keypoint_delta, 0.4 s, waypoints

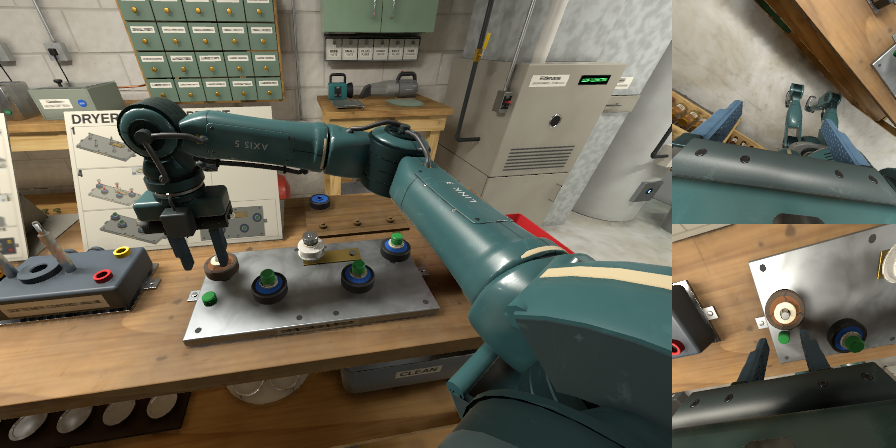R -213 292 325, 0 100 -1, 99 0 15, 44. L -385 80 -25, 0 100 -1, 80 1 60, 110. Base. Head -37 34. Camera 383, 0 56 83, 100 0 0

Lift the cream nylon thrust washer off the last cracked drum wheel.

R503512533502500500502499499 L500500499500499502500501502 B500500500 E500500
